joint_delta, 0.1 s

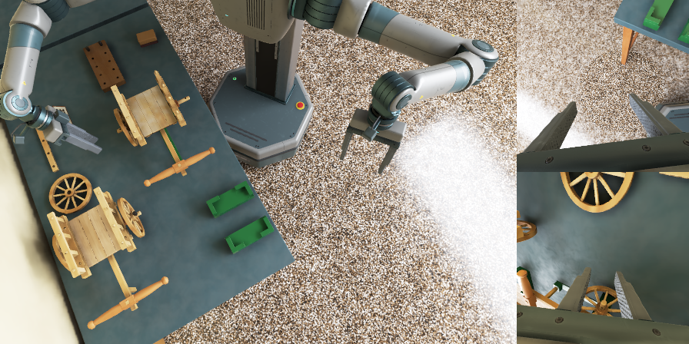R joints 91 44 -97 68 -58 82 -131, 690 -287 86, -13 46 -88, -50 -80 -35, 46. L joints 114 91 -90 128 90 -100 36, 430 519 220, 28 11 -95, 1 -99 -11, 100. Torso joints 623. Base. Camera 853 395 1136, -28 -14 -95, -43 90 0

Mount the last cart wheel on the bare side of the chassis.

R554483434595289371655500 B500500500
